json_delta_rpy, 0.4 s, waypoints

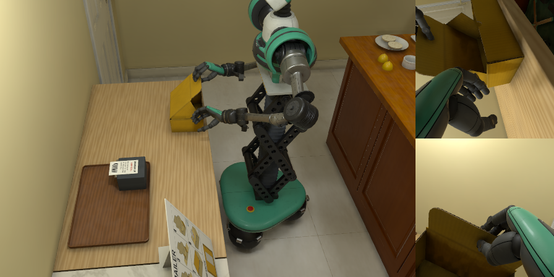R 374 8 1086, 81 28 -51, 53 1 85, 0, tips 18 44 121, 24 56 124, 4 55 124, -13 54 121, -28 56 108. L 383 206 976, 85 14 -51, -23 97 -11, 38, tips 15 -21 124, 21 -74 125, 4 -74 125, -12 -75 122, -27 -76 110. Base. Camera 475 1592 2126, -7 -75 -66, -100 9 0

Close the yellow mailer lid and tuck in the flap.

{"right": {"position": {"x": 0.5, "y": -0.6, "z": -0.3}, "rotation": {"roll": -0.1, "pitch": 0.0, "yaw": 0.0}, "thumb": {"thumb_x": -0.1, "thumb_y": 27.0, "thumb_z": -15.2}, "index": {"index_x": -4.5, "index_y": -21.4, "index_z": -11.0}, "middle": {"middle_x": 0.5, "middle_y": -8.3, "middle_z": -4.3}, "ring": {"ring_x": 0.7, "ring_y": -3.5, "ring_z": -1.4}, "little": {"little_x": 0.0, "little_y": -0.1, "little_z": 0.0}}, "left": {"position": {"x": 56.2, "y": -0.6, "z": 7.2}, "rotation": {"roll": 3.7, "pitch": 12.3, "yaw": 6.0}, "grip": 0.55, "thumb": {"thumb_x": -0.1, "thumb_y": 9.6, "thumb_z": 0.0}, "index": {"index_x": 0.1, "index_y": -8.8, "index_z": 0.0}, "middle": {"middle_x": 0.0, "middle_y": -8.4, "middle_z": 0.0}, "ring": {"ring_x": 0.0, "ring_y": -8.1, "ring_z": 0.0}, "little": {"little_x": 0.0, "little_y": -8.4, "little_z": 0.0}}, "base": {"forward": 0.1, "left": -0.1, "turn_left": 0.0}}
